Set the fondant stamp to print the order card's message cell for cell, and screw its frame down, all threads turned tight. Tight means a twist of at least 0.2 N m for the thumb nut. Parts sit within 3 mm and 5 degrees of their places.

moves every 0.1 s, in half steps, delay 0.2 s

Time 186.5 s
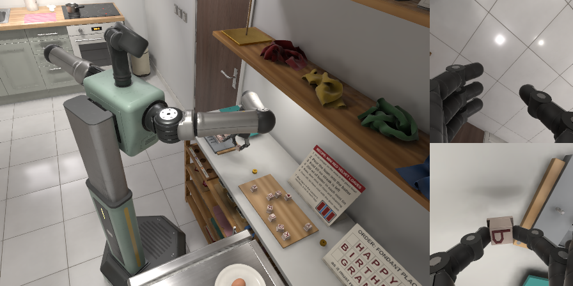C541 R544749537495600502418495557018t500481644i523587642m500517646r477581644e552654463 L317777642500600500413500549040t500529645i523472647m500472647r477472647e307656585

R449496612502430499500
R450500608502430499500
R449500606502432499500
R453500599500436500500
R460500586500444500500
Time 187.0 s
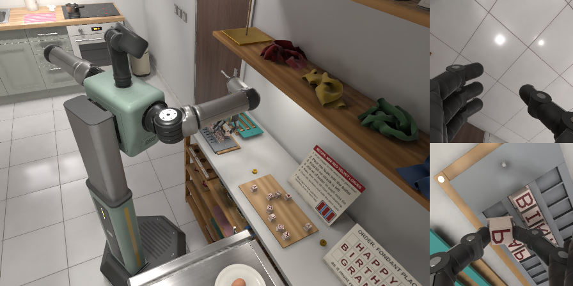C541 R530750568494600498400494494018t500481644i523587642m500517646r477580645e542651497 L317777642500600500413500549040t500529645i523472647m500472647r477472647e307655585

R470504563502458499500
R480510539502472499500
R492508515502486499500
R499502502
hold
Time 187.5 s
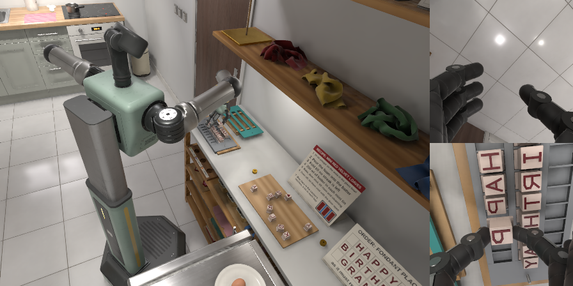C541 R521751587495600495411494455018t500481644i523587642m500517646r477580645e524652519 L317777642500600500413500549040t500529645i523472647m500472647r477472647e307655585

hold
R501506498492502500500
R501516498484502501500
R499524498480502502500e420532562
R501520502484500501500e413538560
